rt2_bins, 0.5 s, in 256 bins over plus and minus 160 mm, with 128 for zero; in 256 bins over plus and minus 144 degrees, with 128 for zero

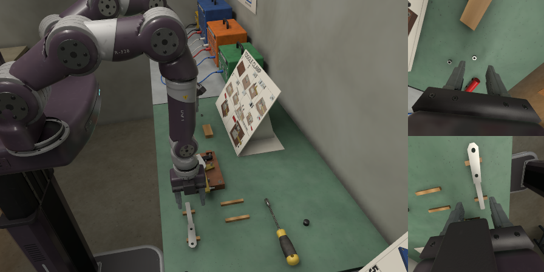R 380 -171 80, 1 1 -100, -100 2 -1, 57. L 444 365 65, -1 0 -100, -92 -40 1, 46. Base. Camera 359 -769 758, 10 80 -59, 99 -16 -6

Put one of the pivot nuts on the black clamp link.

0 121 77 113 128 128 127 83 128 127 120 128 128 128 122 128 128 128
